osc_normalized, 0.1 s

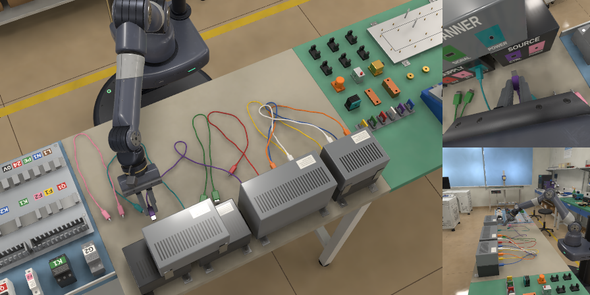R 671 -279 63, 64 -3 -77, -6 -100 -1, 15. Base. Camera 1267 -398 1503, -42 24 -88, 46 89 2

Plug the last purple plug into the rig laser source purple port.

[0.069, -0.016, -0.021, 0.002, -0.010, 0.016, 1.00, 0.000, 0.000, 0.000]
